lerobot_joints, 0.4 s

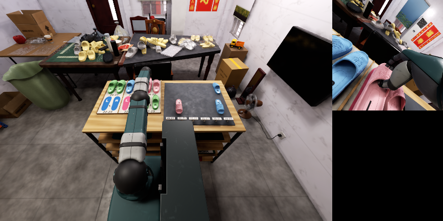R joints 88 79 26 27 3, 112 -843 74, 4 -20 -98, -1 -98 20, 39, tips 16 19 124, 21 72 126, 4 73 125. Torso joints 599. Base. Head -90 50. Camera -60 96 746, 0 -64 -77, -100 0 0
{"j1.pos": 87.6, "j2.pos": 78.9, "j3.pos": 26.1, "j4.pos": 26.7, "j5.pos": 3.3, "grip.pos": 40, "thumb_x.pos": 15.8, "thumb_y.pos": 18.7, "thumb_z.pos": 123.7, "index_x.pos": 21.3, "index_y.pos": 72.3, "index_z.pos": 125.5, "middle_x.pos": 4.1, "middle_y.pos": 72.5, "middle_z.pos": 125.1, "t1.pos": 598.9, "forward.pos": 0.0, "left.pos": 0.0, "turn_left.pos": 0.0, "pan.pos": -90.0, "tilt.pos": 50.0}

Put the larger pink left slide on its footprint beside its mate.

{"j1.pos": 87.6, "j2.pos": 81.2, "j3.pos": 24.4, "j4.pos": 26.1, "j5.pos": 3.3, "grip.pos": 25, "thumb_x.pos": 16.5, "thumb_y.pos": 26.9, "thumb_z.pos": 122.9, "index_x.pos": 20.7, "index_y.pos": 64.0, "index_z.pos": 124.1, "middle_x.pos": 4.2, "middle_y.pos": 68.5, "middle_z.pos": 123.6, "t1.pos": 598.9, "forward.pos": -0.1, "left.pos": 0.0, "turn_left.pos": 0.0, "pan.pos": -89.9, "tilt.pos": 50.0}
